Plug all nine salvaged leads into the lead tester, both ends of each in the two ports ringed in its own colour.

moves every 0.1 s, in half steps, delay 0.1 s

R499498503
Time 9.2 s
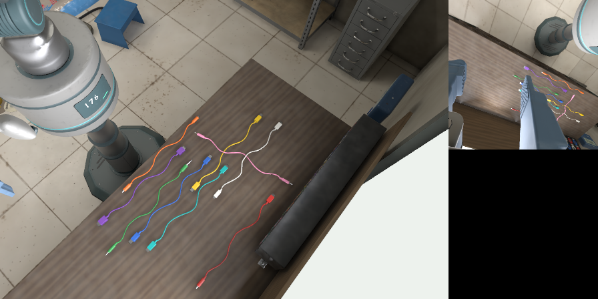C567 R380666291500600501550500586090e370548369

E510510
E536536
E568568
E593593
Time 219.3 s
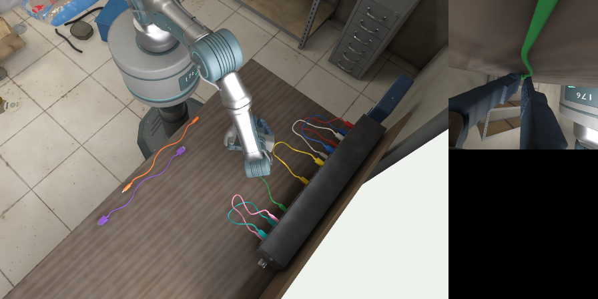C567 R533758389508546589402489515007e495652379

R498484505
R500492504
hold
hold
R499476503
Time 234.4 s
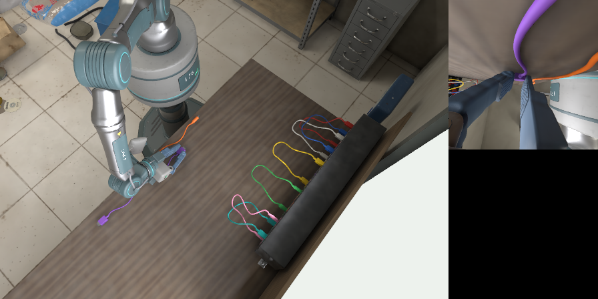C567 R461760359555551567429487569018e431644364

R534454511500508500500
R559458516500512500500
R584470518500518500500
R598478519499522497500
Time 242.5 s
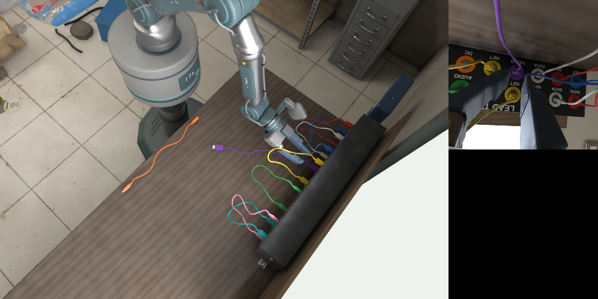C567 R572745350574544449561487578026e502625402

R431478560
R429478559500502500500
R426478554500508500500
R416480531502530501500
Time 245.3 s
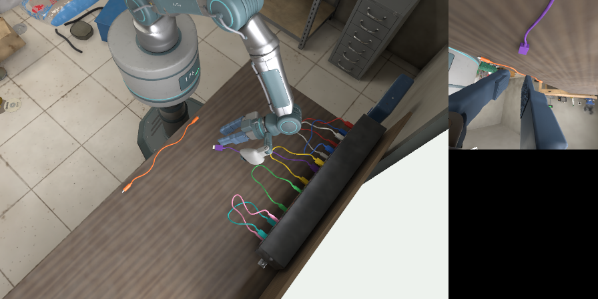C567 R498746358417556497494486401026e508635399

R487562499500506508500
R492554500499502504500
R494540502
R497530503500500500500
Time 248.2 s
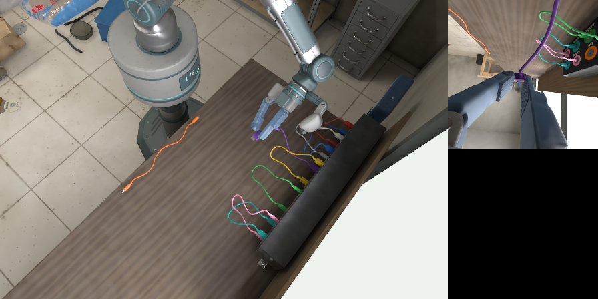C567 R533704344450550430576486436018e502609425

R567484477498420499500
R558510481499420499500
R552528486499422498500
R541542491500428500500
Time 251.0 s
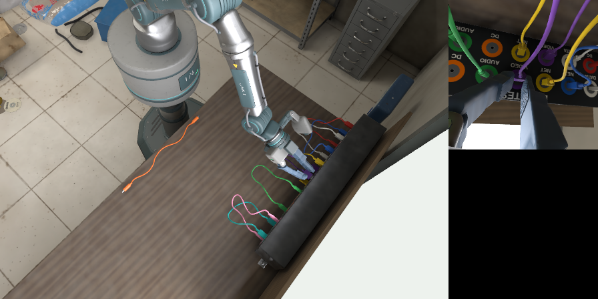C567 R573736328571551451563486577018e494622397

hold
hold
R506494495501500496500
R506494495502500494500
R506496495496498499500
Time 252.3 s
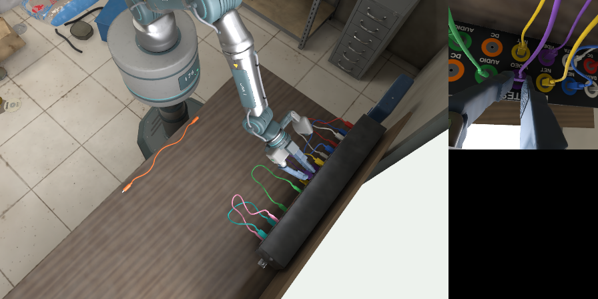C567 R573736327572549451563486577018e495623396

R522492481
R525494479
hold
hold
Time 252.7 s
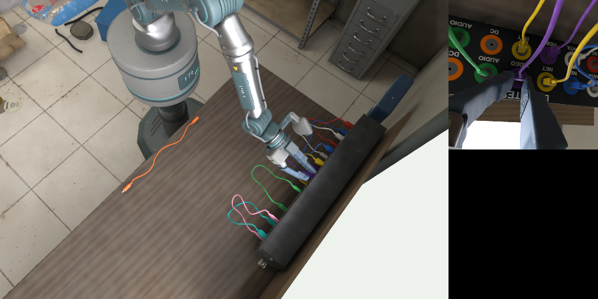C567 R574736327573546449562486577018e495625396

R513494489
R505494496
R502494501
R496496505
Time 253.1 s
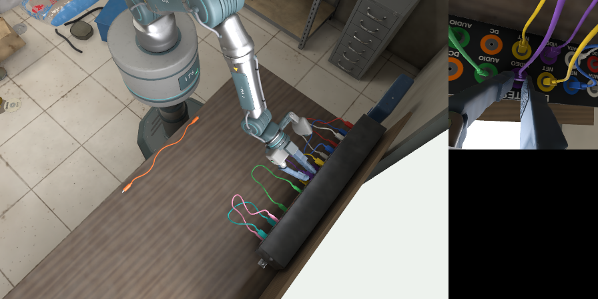C567 R574736327574545449562486577018e495624396

hold
hold
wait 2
R496496505498500499510
R496496505498500499509
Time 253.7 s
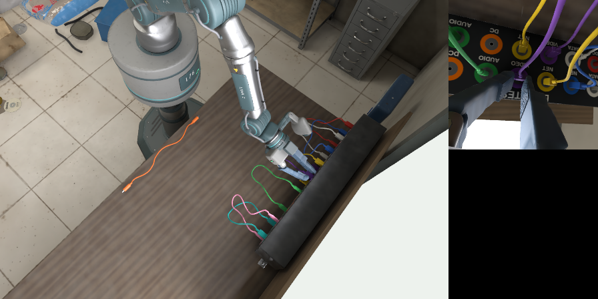C567 R574736327574544449562486578018e495624395

hold
hold
R493492510
R482484522
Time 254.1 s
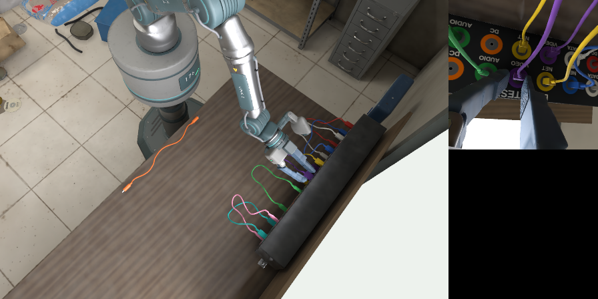C567 R574735327574543449562486578027e495624396

R468472534
R457462543
R448454548500498500500
R438452554502494501500
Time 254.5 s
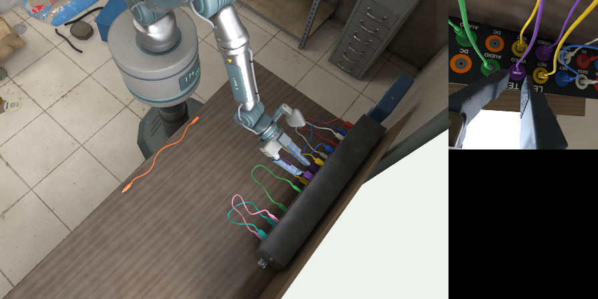C567 R566729335574543449562486578027e489614401

R429462557502484501492
R417480560500472500500
R408502562502460501500
R405518562501450501500
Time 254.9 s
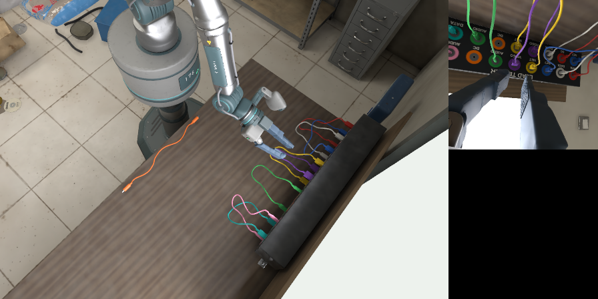C567 R550723347581544460550487586019e476606401

R401526564501446501500
R398530564502444503500
R397530565502444503500
R398532565502444504500
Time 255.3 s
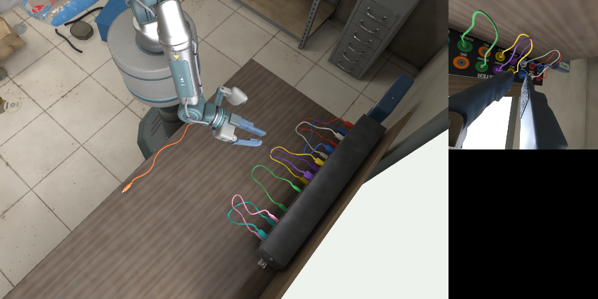C567 R529729360589545494514486598019e460609390

R396532565501444504500
R394530564501444504500
R392530564501442504500
R393532563500442504500
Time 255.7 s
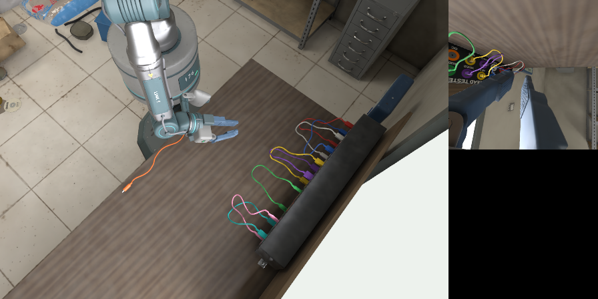C567 R507735373584547529474486596019e448615382

R392532560500444504500
R393530559499446504500
R403530555499450504500
R419530546499456504500
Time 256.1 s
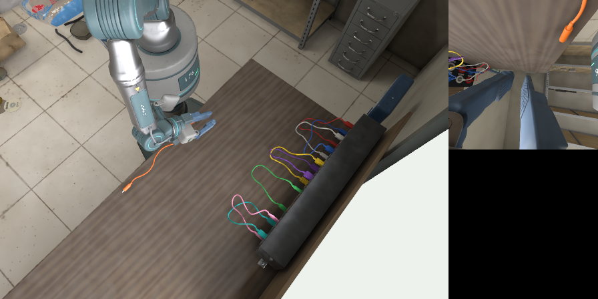C567 R485742385565548559440486579019e441621377

R440530533498468504500
R464528519498480503500
R484522511
hold
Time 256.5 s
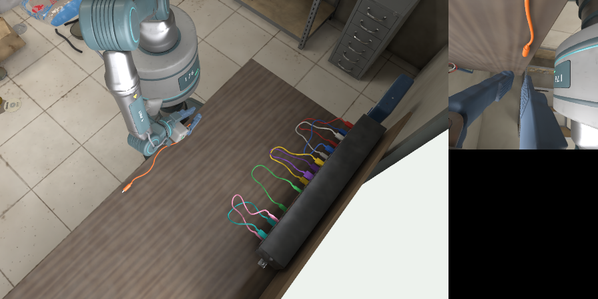C567 R474748391552549570426485566019e440625374

hold
hold
R501516503500498500500
R501534506501498498500
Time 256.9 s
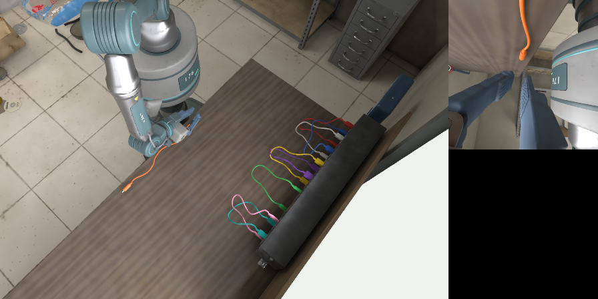C567 R474749391551550570426485565019e441627373

R501544506
R501544506
R499536504500500500500
R501526503
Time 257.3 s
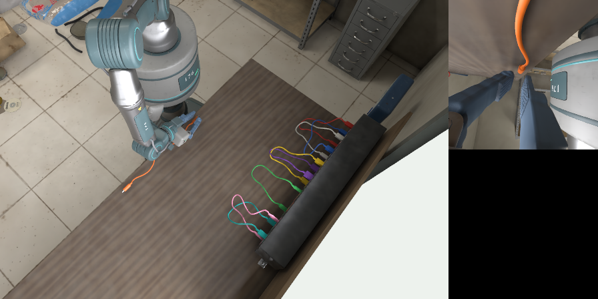C567 R474758392551548571425485564019e441635368

R499512502
R498508503499500502490
hold
R498508503
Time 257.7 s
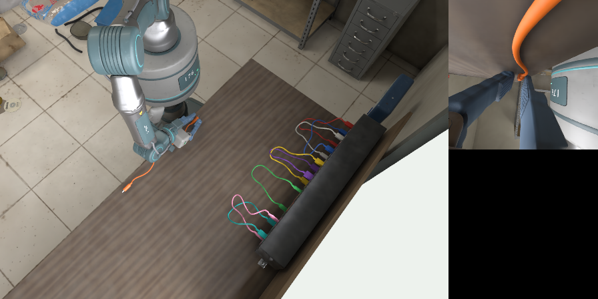C567 R475760392552548571425486564012e441636367

hold
hold
R497508505498498503497
R497508505498498503505
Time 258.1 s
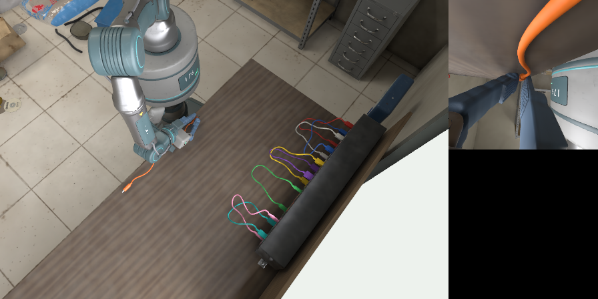C567 R475760392552547571425485564010e441637367

hold
R497508505499500502500
hold
hold
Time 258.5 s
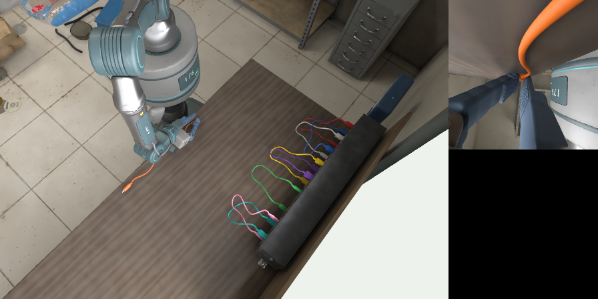C567 R475760392552547572425485564010e441637367

hold
R501486503498500503500
R508466498498504503500
R530454484497512501500
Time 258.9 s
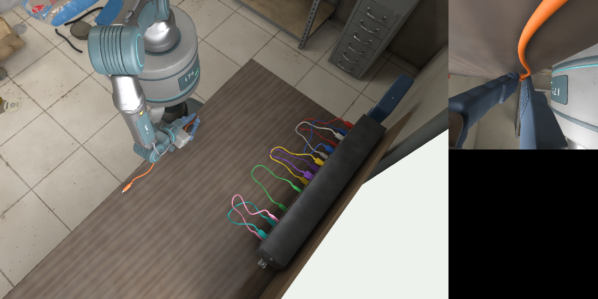C567 R475757391552549570426485565010e441633369

R552458472499518497500
R572466458501526498500
R583474451501530498500
R585480450499534497500
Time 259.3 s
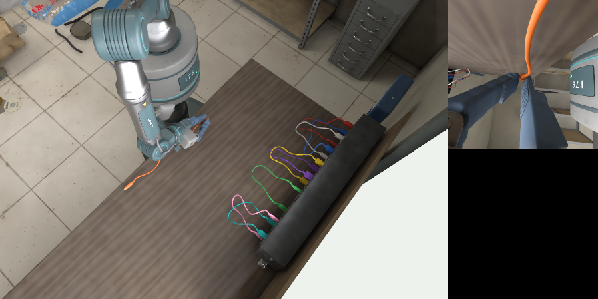C567 R489750383563549561438485577010e446628372

R587480449500534496500
R587480448500536496500
R587480446499540497500
R585480447499546498500
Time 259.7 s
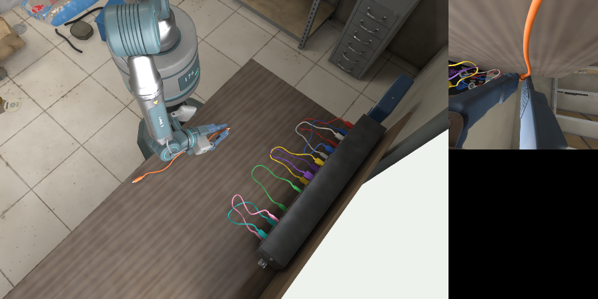C567 R508746371577548542459486590010e453626375

R585478446496552497500
R581478445496562498500
R574480448498568496500
R559484454498572496500
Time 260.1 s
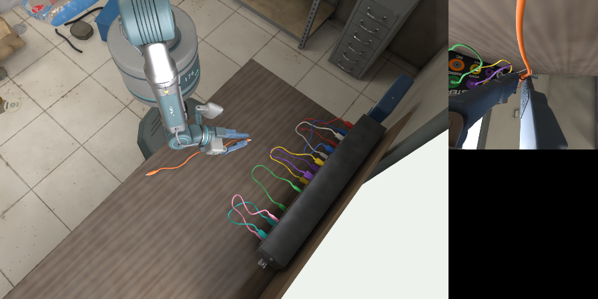C567 R526742360588547506500487599010e462621380

R548488458498574499500
R543490460497574499500
R542494461497568499500
R549502455497550500500
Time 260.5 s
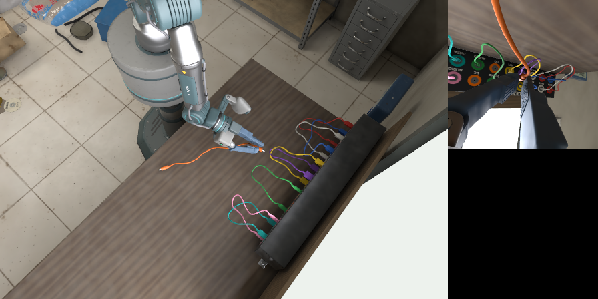C567 R536741350580546461549488586010e477618389

R554510450497528500500
R558514447500512500500
R561516449500504500500
R561516450
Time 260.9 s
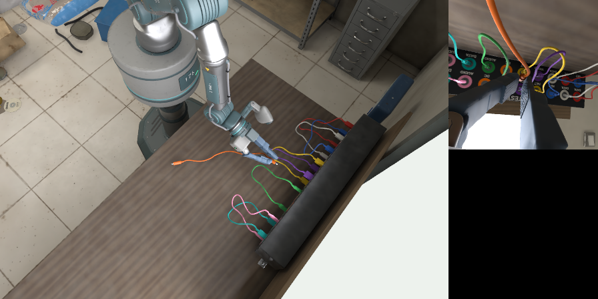C567 R549744339574546450560488579010e487623391

R558516449
R545516449
R533514449
R513510448
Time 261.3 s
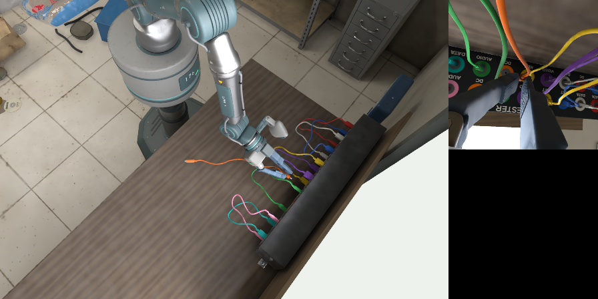C567 R559748327574546450560488579010e491630388

R499506449
R498502459
R506502471
R507500485
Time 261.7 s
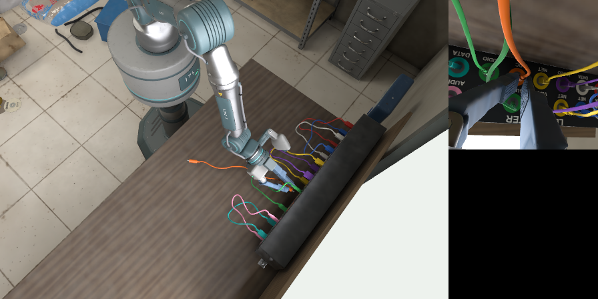C567 R560750318574546450560488579010e490634384

hold
hold
R497496503
hold
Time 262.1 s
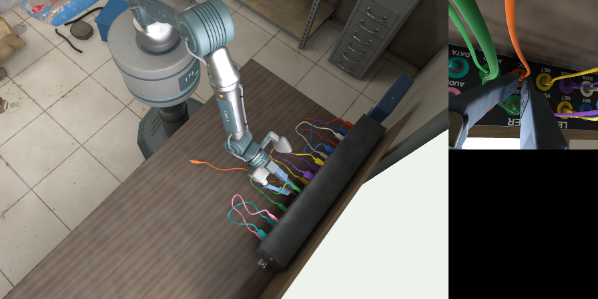C567 R560750317574546450560489579009e490634384

hold
hold
R501498498503502503500
R504500495506502505500
R507500495
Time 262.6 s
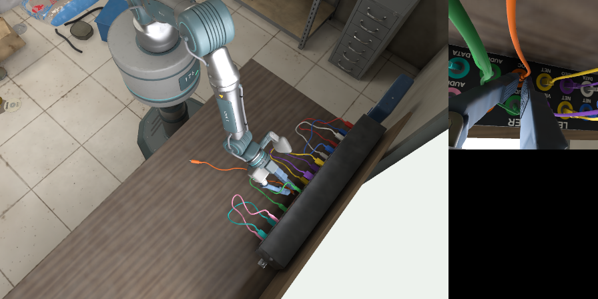C567 R561750316573547450561488578009e490634384

R508498496
R509496495
R511496493
R508496494
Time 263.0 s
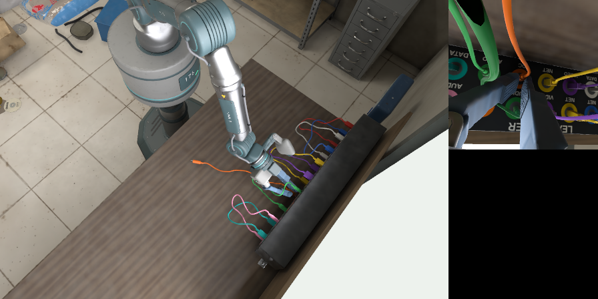C567 R562751315572549451561488578009e491635384

hold
hold
hold
R505496497498500499510
R505496497498500499509
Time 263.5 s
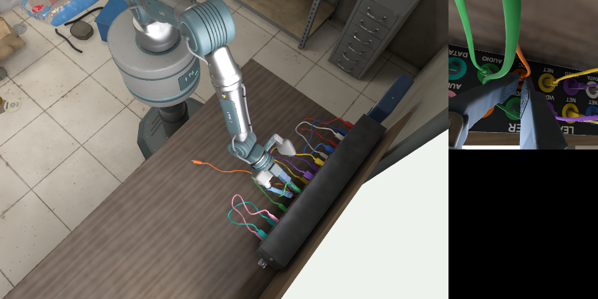C567 R563751315572549451561488578009e491635384

hold
hold
hold
hold
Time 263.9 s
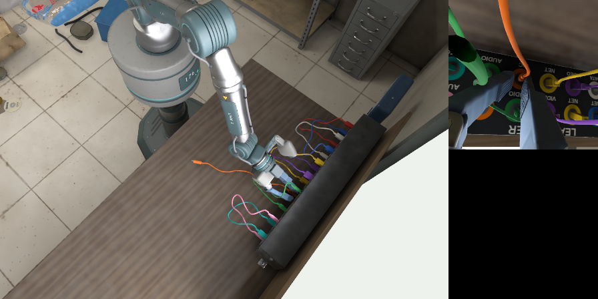C567 R563751314572549451561488578018e491635384

R496500507493502505500
R493510518486508514500
R491516519484510515500
R493516510
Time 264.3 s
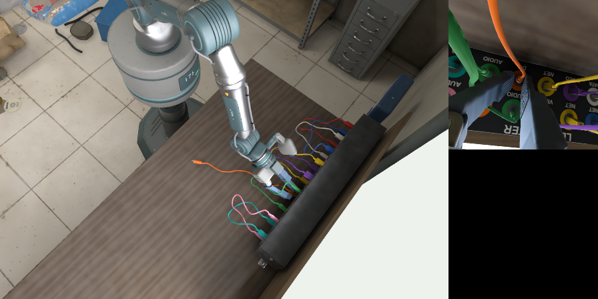C567 R562753316566550444565498576018e494635386

R494512500
hold
hold
R500496503498500501482
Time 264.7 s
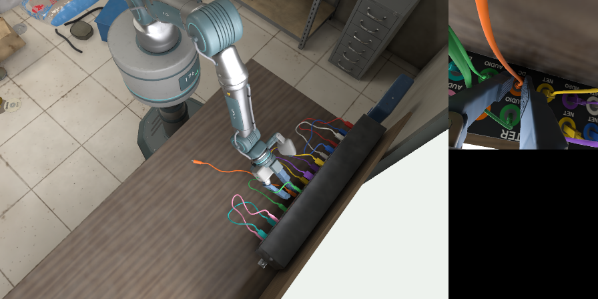C567 R562755316566550443566499575018e494636386

hold
hold
hold
R500496500501500502500
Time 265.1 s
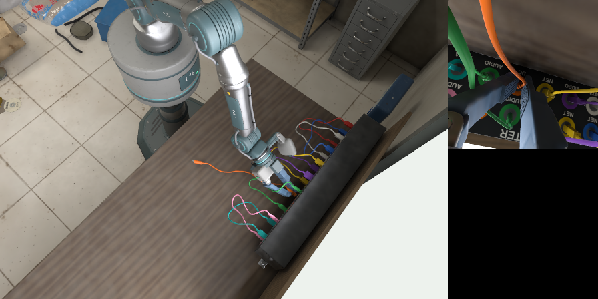C567 R562755316565550443566500576010e495636386

R503496497508500509500
R509496492514500517500
R514494488513500515500
R518496484507500508500
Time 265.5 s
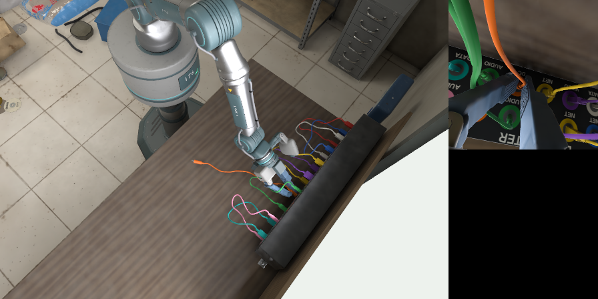C567 R562754316560560448566500576010e494633388

R524496479
R529496475497500497500
R527496477495500494500
R529494475493500492500
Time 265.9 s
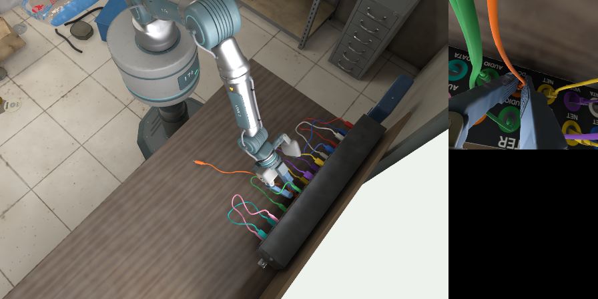C567 R563755315560561448566500575010e495634387

hold
R528494478495500494500
R519494486
R510494494
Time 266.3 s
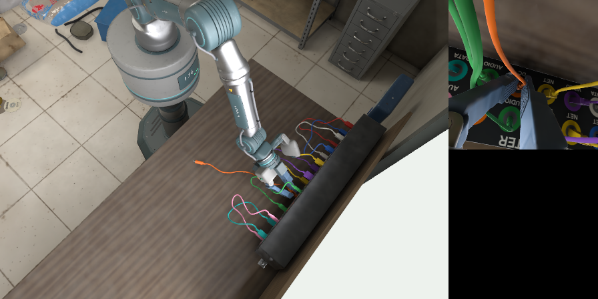C567 R563755315561558446566500575010e495635387

R504494499
R500494503
hold
R500494503
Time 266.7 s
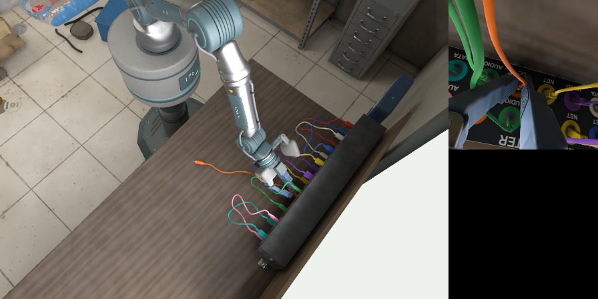C567 R563755315562557446566500575010e495634387

hold
hold
R500494503499498498510
R500494503499498498509
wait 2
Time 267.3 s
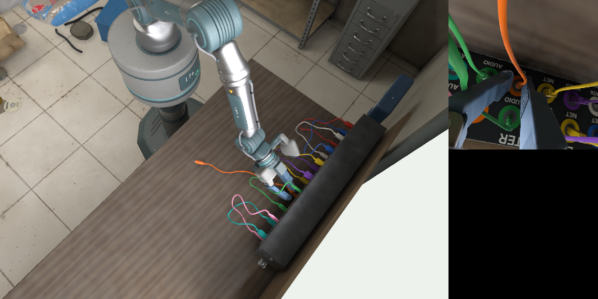C567 R563754315563556446565500576019e494634387

R492494509
R480488523
R465480536
R453476543
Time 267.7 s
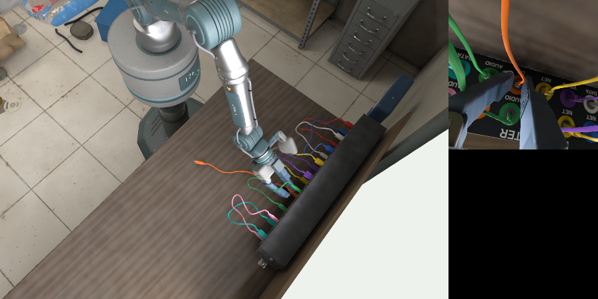C567 R559752319563556446565500576019e493630388

R444476551
R438476556
R435476559
R433476560
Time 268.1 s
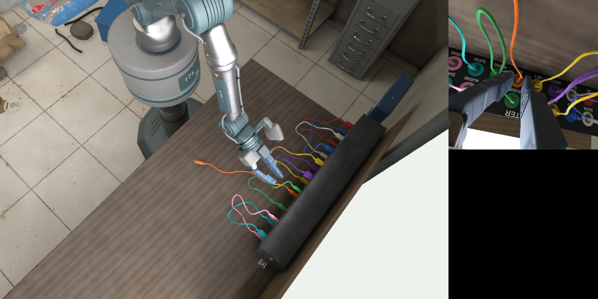C567 R546748330563556446565500576019e487621392

R433476560500502500500
R432476559500504500500
R435470547499520498500
R439460528496548496500
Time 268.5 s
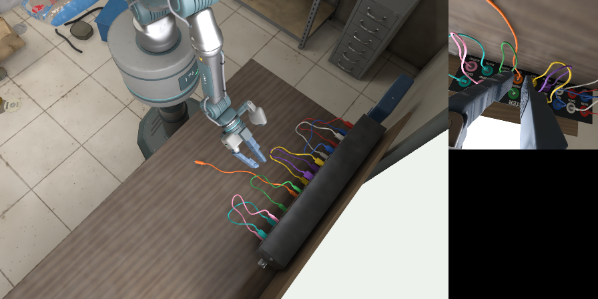C567 R531742342559556442570499571019e482613396

R446456511493570493500
R453456501492578494500
R456458495492580493500
R457458496490580494500
